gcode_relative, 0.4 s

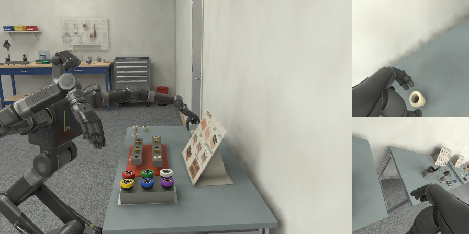R 474 -430 321, 0 0 -100, 88 -47 0, 96, tips 15 -12 123, 21 106 124, 4 106 125, -13 107 122, -28 104 102. L 597 649 50, 0 0 -100, -86 -51 1, 50, tips 15 -14 124, 24 -79 125, 6 -79 125, -10 -40 66, -22 -39 60. Base. Camera 1073 -1406 706, -27 93 -26, 96 28 -1

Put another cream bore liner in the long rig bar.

T2 G91 G1 X0.5 Y0.0 Z-10.9 A0.0 B0.0 C0.0 S13.4
T2 M100 (thumb) 0.0 -14.0 0.1
T2 M100 (index) 0.0 14.7 0.1
T2 M100 (middle) 0.0 14.8 0.1
